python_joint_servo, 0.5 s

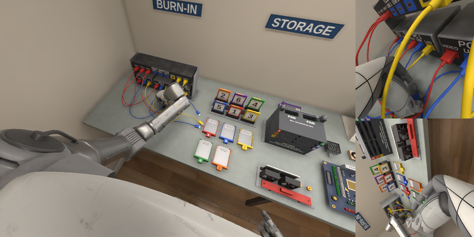R joints -62 17 4 143 95 -39 74, 230 -224 199, 62 71 32, 49 -4 -87, 9, tips 16 33 135, 16 68 135, 7 47 80, -11 44 71. L joints 26 12 -19 67 -16 -86 92, 670 336 17, 4 -2 -100, -34 -94 0, 13, tips 15 -30 134, 17 -71 136, 7 -48 80, -11 -44 71. Torso joints 903. Base. Head 22 55. Camera 119 27 747, 53 22 -82, 38 -93 0
right.servo_j([-1.081, 0.305, 0.064, 2.494, 1.666, -0.682, 1.293])
right.gripper.move(0.009)
right.move_thumb(0.016, 0.033, 0.135)
right.move_index(0.016, 0.068, 0.135)
right.move_middle(0.007, 0.047, 0.080)
right.move_ring(-0.011, 0.044, 0.071)
left.servo_j([0.461, 0.217, -0.333, 1.176, -0.287, -1.505, 1.613])
left.gripper.move(0.013)
left.move_thumb(0.015, -0.030, 0.134)
left.move_index(0.017, -0.071, 0.136)
left.move_middle(0.007, -0.048, 0.080)
left.move_ring(-0.011, -0.044, 0.071)
torso.move(0.903)
base.move(0.000, 0.000, 0.000)
head.move(0.385, 0.959)

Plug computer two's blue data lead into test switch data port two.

right.servo_j([-1.080, 0.305, 0.063, 2.495, 1.663, -0.681, 1.296])
right.move_thumb(0.015, 0.032, 0.134)
left.servo_j([0.418, 0.224, -0.327, 1.222, -0.296, -1.506, 1.606])
left.move_index(0.016, -0.070, 0.136)
left.move_middle(0.007, -0.047, 0.080)
left.move_ring(-0.011, -0.043, 0.070)
